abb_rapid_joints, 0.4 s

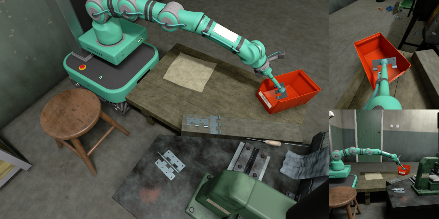R joints -10 76 7 25 12 33 -41, 1023 215 102, 66 28 -69, 45 -89 7, 0. Torso joints 57. Camera 887 -614 885, -32 43 -84, 83 56 -3
MoveAbsJ [-9.7,75.7,7.4,24.5,11.5,33.0,-40.9], vmax, fine, tool0;
g_MoveTo 0.0;
Set_torso [56.9];

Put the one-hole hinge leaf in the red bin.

MoveAbsJ [-9.7,83.0,6.3,20.6,14.3,30.1,-42.2], vmax, fine, tool0;
